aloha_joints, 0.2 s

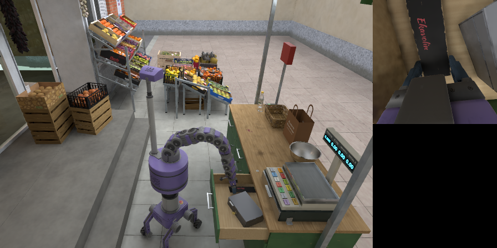R joints 63 22 -1 24 20 2 -37, 300 -496 35, 13 -19 -97, -70 -71 5, 70. Torso joints 110. Base. Camera -1038 -1128 1589, 64 56 -53, 66 -75 0
[1.096, 0.385, -0.013, 0.417, 0.349, 0.031, -0.645, 0.74, 0.110, 0.000, 0.000, 0.000]

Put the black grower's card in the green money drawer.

[1.041, 0.396, 0.052, 0.416, 0.322, 0.009, -0.691, 0.72, 0.110, 0.000, 0.000, 0.000]
